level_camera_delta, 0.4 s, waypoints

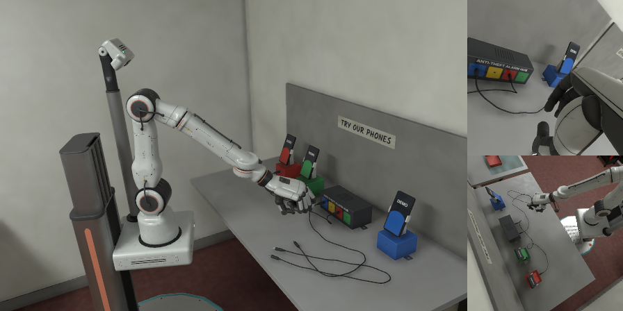R 193 791 1282, 23 97 4, 95 -22 -22, 11, tips 24 44 154, 25 90 156, 9 61 105, -14 58 93, -31 55 84. Base. Camera 1697, -3 38 92, 100 7 0

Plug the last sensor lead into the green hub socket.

R458523429494452511501t500500500i500500500m500500500r500500500l500500500 B500500500
